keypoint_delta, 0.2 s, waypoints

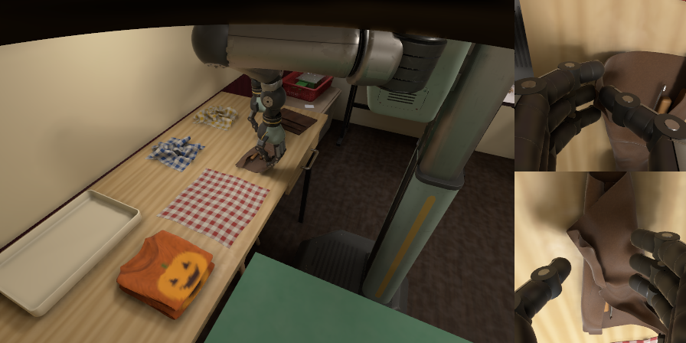R 33 596 976, 12 99 -6, 88 -14 -45, 51, tips 0 -36 145, 23 34 146, 0 34 147, -23 33 146. L 47 606 795, -1 100 0, -89 -1 46, 1, tips 0 8 142, 23 -6 144, 0 -10 146, -23 -5 144. Base. Camera 1446, 0 64 77, 100 -1 0

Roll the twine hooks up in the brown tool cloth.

R494506505509500494496500500t500503500i500497500m500497500r500497500 L500500500504500498496500502t500495498i500500500m500505498r500500500 B500500500
